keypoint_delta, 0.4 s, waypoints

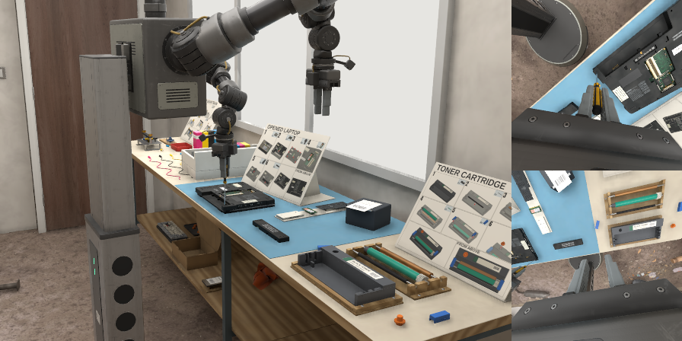R 195 216 1612, 0 100 0, 48 0 -88, 30. L -113 498 1972, 0 100 0, 44 0 90, 14. Base. Camera 1457, 0 24 97, 100 0 0

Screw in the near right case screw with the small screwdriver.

R500500500 L500503499496500487505500513 B500500499
